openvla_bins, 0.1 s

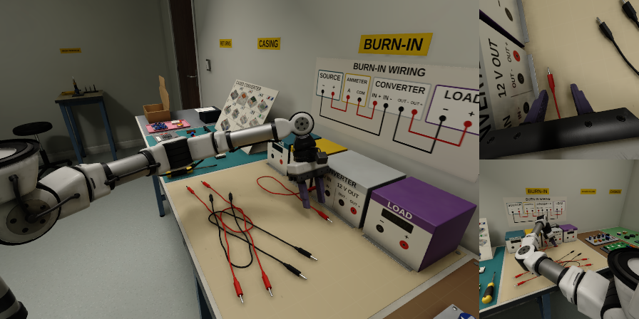R 212 119 714, 20 97 11, -89 22 -40, 44. Base. Camera 466, -2 -90 -43

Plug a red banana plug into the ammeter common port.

131 135 127 128 128 128 103 128 128 128
